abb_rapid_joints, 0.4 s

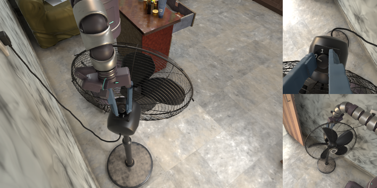R joints 46 30 -17 -2 1 27 -169, 765 -266 900, 23 -2 -97, -39 -92 -7, 33. Torso joints 231. Camera 1124 -399 1540, -48 33 -81, 55 84 1
MoveAbsJ [46.0,30.2,-16.8,-1.6,1.1,27.5,-169.0], vmax, fine, tool0;
g_MoveTo 32.6;
Set_torso [230.8];

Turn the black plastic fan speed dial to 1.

MoveAbsJ [36.7,29.7,-12.7,-1.0,-4.6,28.3,-145.9], vmax, fine, tool0;
g_MoveTo 26.8;
